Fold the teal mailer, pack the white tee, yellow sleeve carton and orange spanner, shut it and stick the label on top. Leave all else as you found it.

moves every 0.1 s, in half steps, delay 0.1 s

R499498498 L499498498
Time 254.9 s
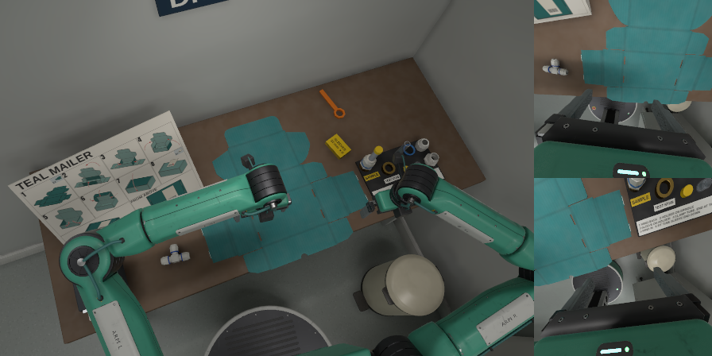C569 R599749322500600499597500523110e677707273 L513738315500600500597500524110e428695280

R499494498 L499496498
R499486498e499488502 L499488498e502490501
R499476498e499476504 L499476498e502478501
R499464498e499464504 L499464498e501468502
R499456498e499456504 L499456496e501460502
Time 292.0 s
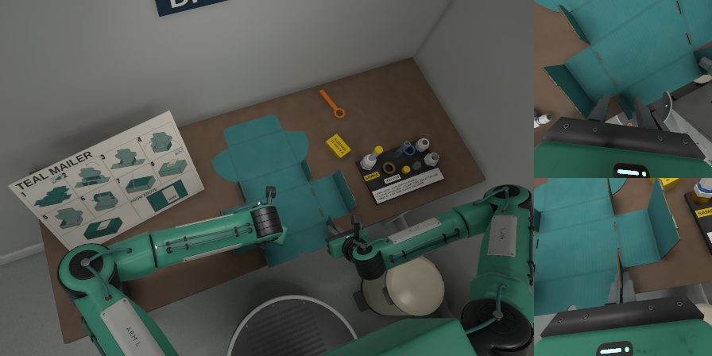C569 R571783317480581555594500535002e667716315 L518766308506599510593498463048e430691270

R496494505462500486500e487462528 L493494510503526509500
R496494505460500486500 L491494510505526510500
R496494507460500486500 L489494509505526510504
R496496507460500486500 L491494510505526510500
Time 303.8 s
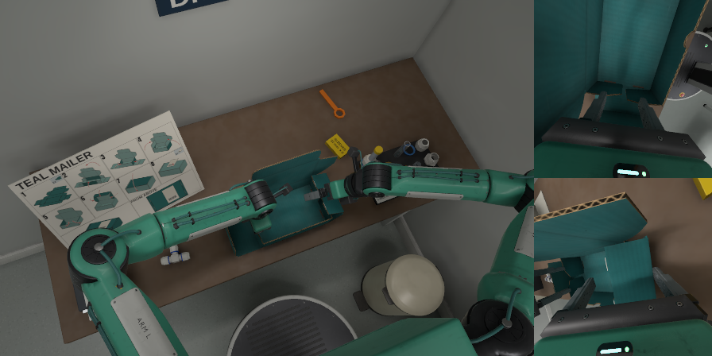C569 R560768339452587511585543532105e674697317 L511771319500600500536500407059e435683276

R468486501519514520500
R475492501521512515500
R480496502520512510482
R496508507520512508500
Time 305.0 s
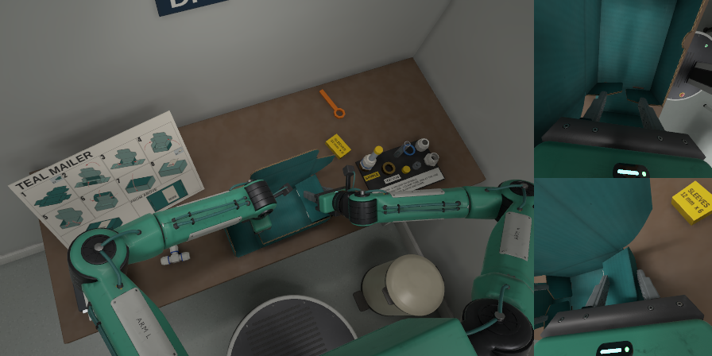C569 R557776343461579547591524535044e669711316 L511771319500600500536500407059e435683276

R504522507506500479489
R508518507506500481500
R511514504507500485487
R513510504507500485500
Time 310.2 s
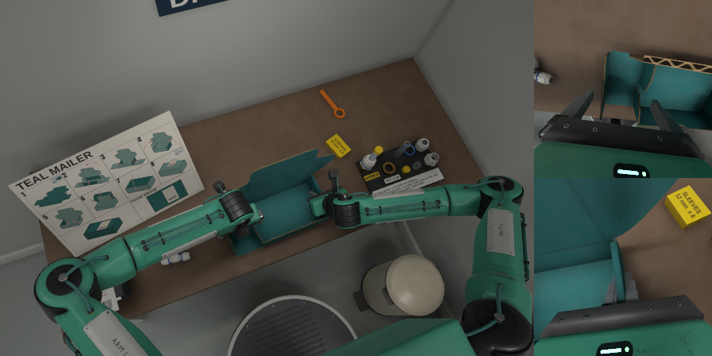C569 R560786346480584551593500538009e660715320 L501772313507600502592493537106e422688263

L506584500e520546508
L510568501e520542508
L519540506e523524515
L528516511e525514520
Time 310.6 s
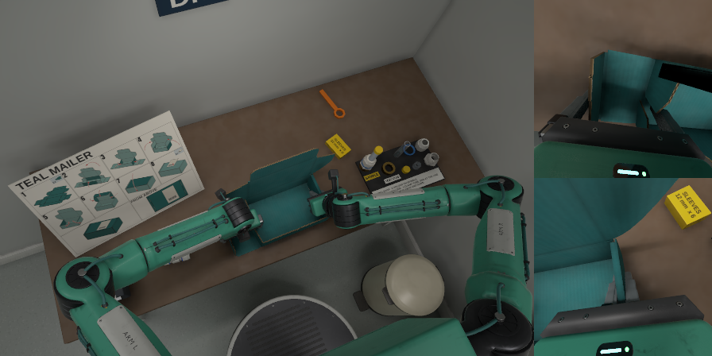C569 R560786346480584551593500538009e660715320 L502788313506600502592493538106e426697264

L526500510
L517492505
L513474504
L517458505
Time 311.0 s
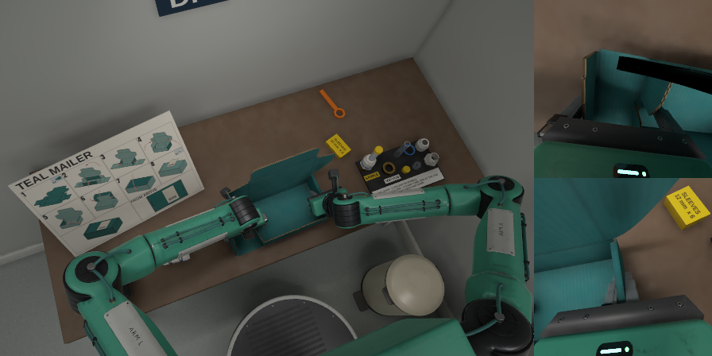C569 R560786346480584551593499538009e660715320 L505787315505600501592495538107e429698267

L523446507
L525450508
L502486499
L479522487
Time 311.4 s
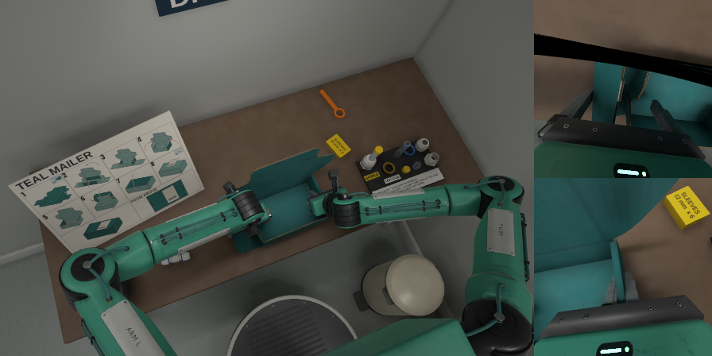C569 R560786346480584551593499537009e660715320 L507778316505600501592495538107e429694269

L475528486e481508480
hold
hold
hold
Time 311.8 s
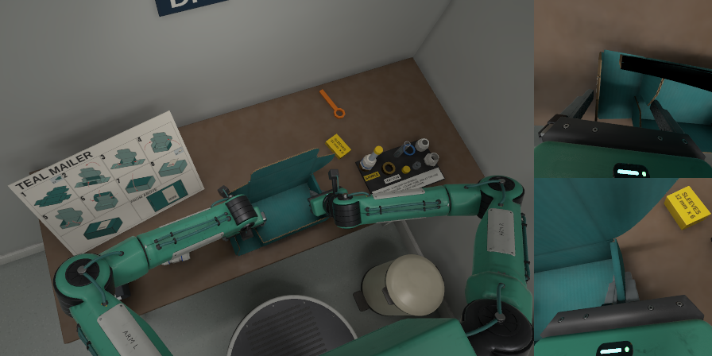C569 R560786346480584551593499538009e660715320 L504782314506600502592493538106e427695266

L498520499
L500536500
L504524499501500498500
L510494503504500495500
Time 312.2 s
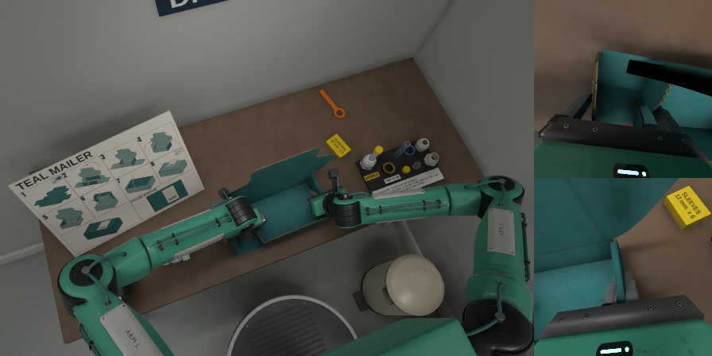C569 R560786346480584551592499538009e660715320 L504787314507600502592493538106e427697266

L513468506510500488500
L514452509516498482500
L521440513526498477500
L526436516532496476500e467492465
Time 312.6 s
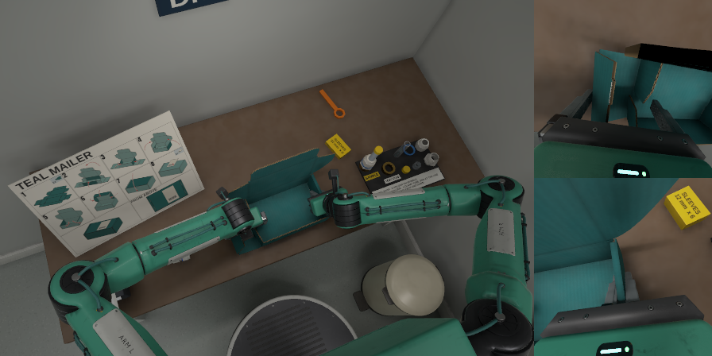C569 R560786346480584551593499538009e660715320 L506780315516598510591482538106e424697263

L533440521536494478500e474498469
L536446526537490480500
L534458527536488486500
L530472524533488489492
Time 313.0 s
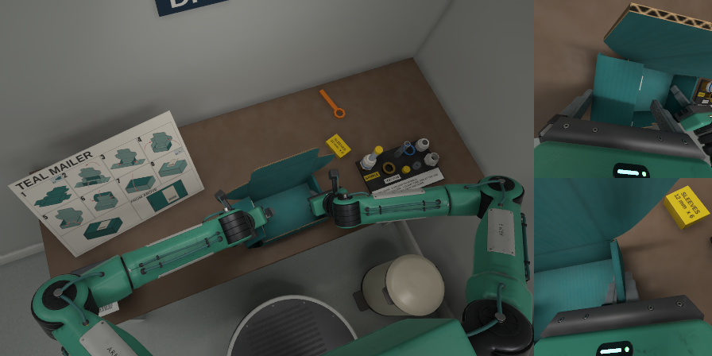C569 R560786346480584551593499537009e660715320 L512769320528590535585460535106e419697256

L527482523531488495500
L521488521528488498500
L516492517527488502500
L510496514524488505482e516532503
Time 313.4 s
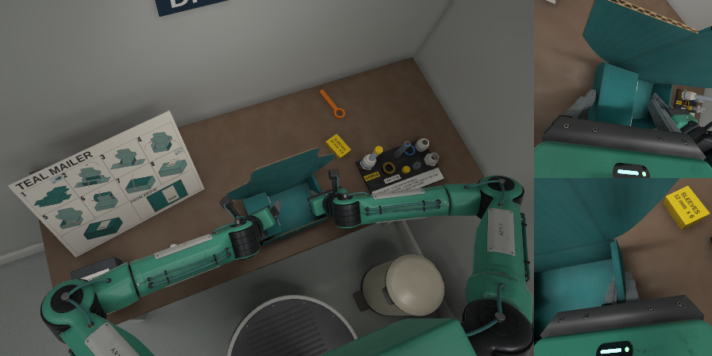C569 R560786346480584551593499537009e660715320 L517765325526579555581451533098e420704254

L498506508520488508500
L493514504518490510481
L485528502508494515500
L493530502499500518494
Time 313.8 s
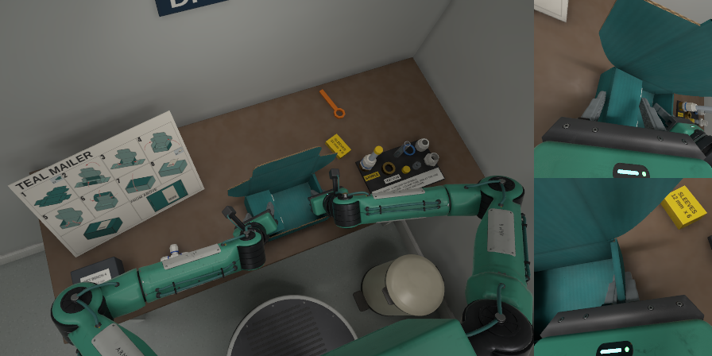C569 R561786346481584551593499536009e660715320 L515767325514573567582453534063e422710254

L493534504491500522500
L496536505487500528495e533492543
L494534505487500529500e536490547
L494532505487500529491e540492546
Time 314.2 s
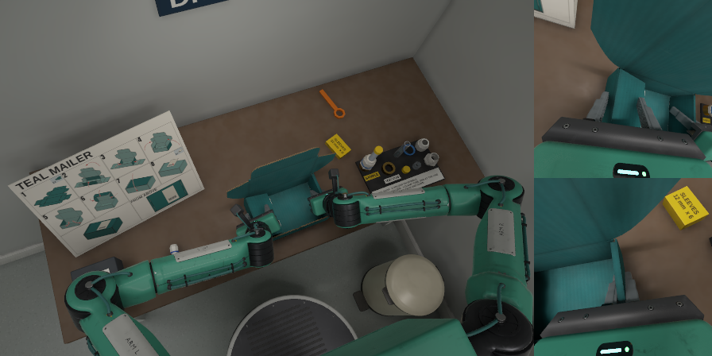C569 R561786346480584551593499537009e660715320 L513774327498579561589474537053e429710262

L491528501488500526500
L493526502492502520490
L490520499493502517489
L490516497494502513490
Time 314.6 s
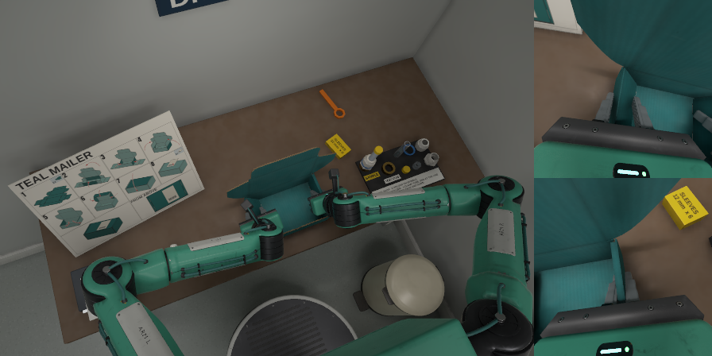C569 R561786346481584551593499537009e660715320 L511778327486581556592490538034e433709267

L487512496494500513490
L487512494495500511490
L483518493496500507490
L485522493497500503491
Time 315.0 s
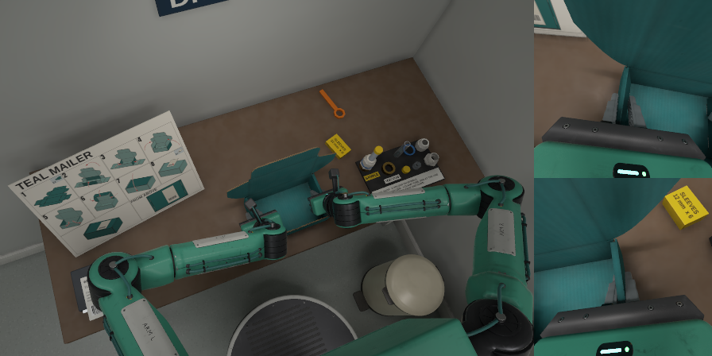C569 R561786346481584551593499537009e660715320 L510780326479582554593499538017e436709269

L487522494498500501492
L491518495498500501494
L493516496496500499495
hold
